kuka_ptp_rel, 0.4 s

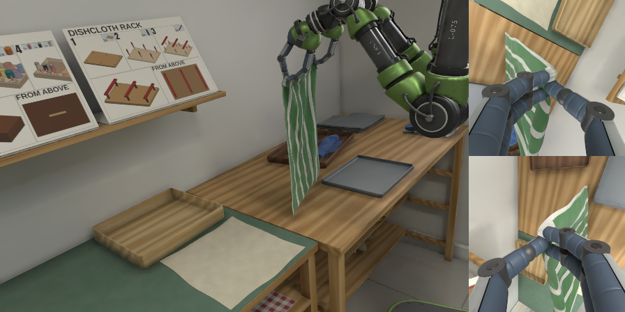R joints -13 -2 146 -14 -79 -170, 493 -170 464, 44 -1 -90, -90 4 -44, 0, tips 0 -7 145, 12 4 146, -12 4 146. L joints -22 -1 144 -23 -80 -165, 493 129 463, 44 2 -90, 90 5 44, 0, tips 0 7 145, 12 -6 146, -12 -5 147. Torso joints 814. Base. Camera 140 1135 635, 46 -82 -35, -89 -45 -12

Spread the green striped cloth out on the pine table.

R: PTP_REL {A1 0.04, A2 -0.21, A3 -0.20, A4 0.02, A5 0.42, A6 0.08}
R: GRIP(0.3)
L: PTP_REL {A1 0.03, A2 -0.03, A3 -0.16, A4 0.01, A5 0.19, A6 0.06}
SET_torso({t1 26.8})
